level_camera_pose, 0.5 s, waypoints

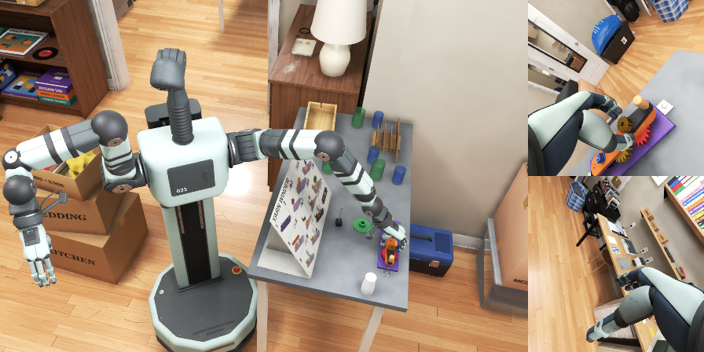R -517 976 656, 0 100 0, 33 0 -94, 81, tips 13 -10 103, 18 89 104, 3 90 105, -11 90 102. L 462 1311 967, 1 100 1, -97 1 23, 37, tips 13 -14 104, 20 -64 105, 5 -64 105, -8 -33 55. Base. Camera 1382, 1 71 71, 100 -1 0
R371744414500600500533500406081t500500500i500500500m500500500r500500500 L616828492501600501403501523037t500500500i500500500m500500500r500500500 B500500500

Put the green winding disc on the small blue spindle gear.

L614817497501600501400501508037m499500500
